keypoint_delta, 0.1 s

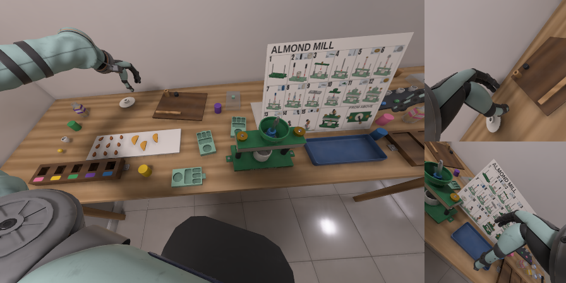R 382 227 169, 0 100 0, -11 0 99, 81, tips 13 -10 103, 20 88 104, 5 89 105. L -326 325 492, 0 100 2, -14 2 -99, 38, tips 13 -14 104, 20 -65 105, 5 -65 105. Base. Head 17 46. Camera 469, -5 84 55, 100 6 0

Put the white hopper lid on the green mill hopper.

R500500500500500500500500500t500500500i500500500m500500500 L454514522505500507495499498t500500500i500501500m500500499 B500500500
